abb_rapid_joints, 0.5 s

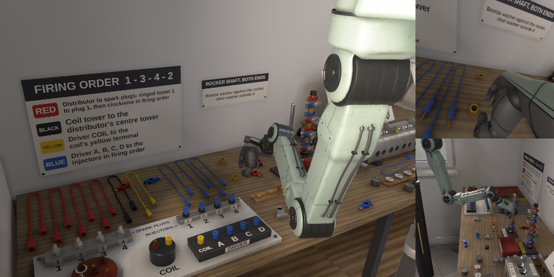R joints 48 9 101 17 -72 7, 527 -351 840, 26 23 -94, 68 -74 1, 20, tips 22 29 129, 22 84 131, 7 52 89, -13 48 79. Torso joints 645. Base. Camera -68 649 1501, 55 -72 -41, -79 -61 2
MoveAbsJ [48.1,9.5,101.1,17.1,-72.4,6.5], vmax, fine, tool0;
g_MoveTo 20.0;
Set_thumb [22.2,28.9,128.8];
Set_index [22.5,83.9,130.6];
Set_middle [7.4,52.2,89.2];
Set_ring [-13.4,48.3,79.4];
Set_torso [645.1];
Set_base [0.0,0.0,0.0];

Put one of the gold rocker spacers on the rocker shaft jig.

MoveAbsJ [44.9,8.6,96.3,15.5,-66.5,8.0], vmax, fine, tool0;
g_MoveTo 13.1;
Set_thumb [22.2,32.9,128.8];
Set_index [23.6,77.8,130.7];
Set_middle [7.4,52.2,89.4];
Set_ring [-13.4,48.3,79.5];
